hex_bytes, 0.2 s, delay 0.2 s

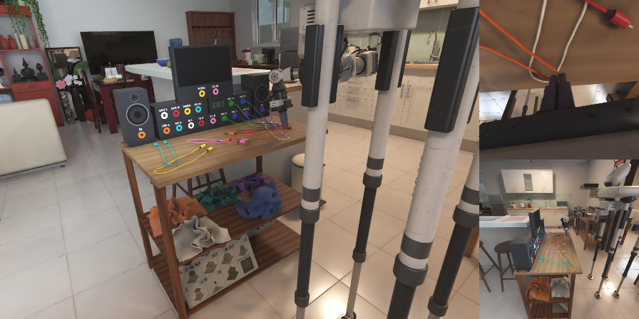R 198 353 1232, 16 97 -16, 71 0 71, 3. Base. Camera 1209, -2 39 92, 100 5 0

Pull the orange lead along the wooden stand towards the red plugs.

7DA8498668057F17FED62800800800
